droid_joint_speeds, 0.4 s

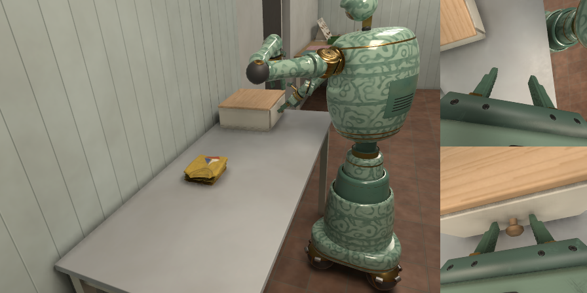R joints 83 3 -118 83 31 -47 102, 535 107 866, 61 46 -65, 60 -80 -1, 59. L joints 123 88 -100 140 144 -111 9, 295 306 1097, 3 -16 -99, -99 -15 -1, 61. Torso joints 350. Base. Camera -992 1268 1558, 81 -39 -43, -47 -88 -9

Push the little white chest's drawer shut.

[0.00, -0.04, 0.00, -0.07, 0.02, 0.05, -0.03, 0.47, 0.00, 0.00, 0.00, 0.00, 0.00, 0.00, 0.00, 0.45, 0.000, 0.000, 0.000, 0.000]
